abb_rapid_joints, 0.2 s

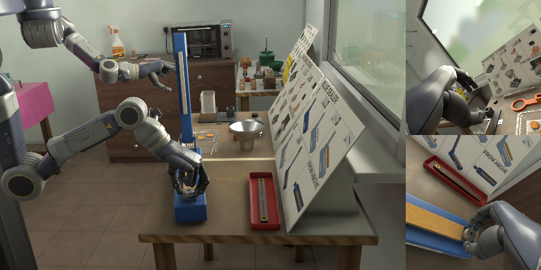R joints -27 11 25 103 -12 -77 11, 492 -190 85, -1 0 -100, 98 -19 -1, 27, tips 15 25 125, 24 67 125, 6 67 125, -10 41 57, -22 41 51. L joints 95 84 -133 121 -46 -53 124, 459 378 220, 68 17 -71, -69 -17 -70, 47, tips 15 -16 124, 23 -77 126, 6 -78 126, -10 -40 66, -22 -39 59. Torso joints 635. Base. Camera 511 -1008 554, 3 93 -37, 100 -6 -7
T_ROB_R: MoveAbsJ [-27.1,10.5,24.7,103.5,-12.0,-77.0,10.9], vmax, fine, tool0;
T_ROB_R: g_MoveTo 27.4;
T_ROB_R: Set_thumb [14.5,24.7,124.7];
T_ROB_R: Set_index [24.0,67.0,125.4];
T_ROB_R: Set_middle [5.8,67.3,125.2];
T_ROB_R: Set_ring [-10.0,40.8,56.6];
T_ROB_R: Set_little [-21.7,41.4,51.1];
T_ROB_L: MoveAbsJ [95.4,83.9,-133.0,120.9,-46.1,-52.8,124.0], vmax, fine, tool0;
T_ROB_L: g_MoveTo 46.5;
T_ROB_L: Set_thumb [14.7,-16.1,124.4];
T_ROB_L: Set_index [23.4,-77.3,125.7];
T_ROB_L: Set_middle [6.1,-77.9,125.8];
T_ROB_L: Set_ring [-10.2,-40.3,66.1];
T_ROB_L: Set_little [-21.7,-38.9,59.1];
Set_torso [635.1];
Set_base [0.0,0.0,0.0];

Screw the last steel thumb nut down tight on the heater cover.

T_ROB_R: MoveAbsJ [-11.1,11.6,18.0,101.7,10.1,-78.4,-21.4], vmax, fine, tool0;
T_ROB_R: g_MoveTo 27.9;
T_ROB_R: Set_thumb [14.7,25.2,124.7];
T_ROB_R: Set_index [24.3,68.4,125.4];
T_ROB_R: Set_middle [5.8,67.8,125.2];
T_ROB_R: Set_ring [-10.0,40.2,60.7];
T_ROB_R: Set_little [-21.8,40.3,54.7];
T_ROB_L: MoveAbsJ [95.4,83.8,-133.0,120.9,-46.1,-52.9,124.0], vmax, fine, tool0;
T_ROB_L: g_MoveTo 46.4;
T_ROB_L: Set_index [23.4,-77.7,125.7];
T_ROB_L: Set_middle [6.1,-77.2,125.1];
T_ROB_L: Set_ring [-10.2,-40.4,66.3];
T_ROB_L: Set_little [-21.2,-39.2,59.2];
Set_base [-0.2,-0.1,0.0];
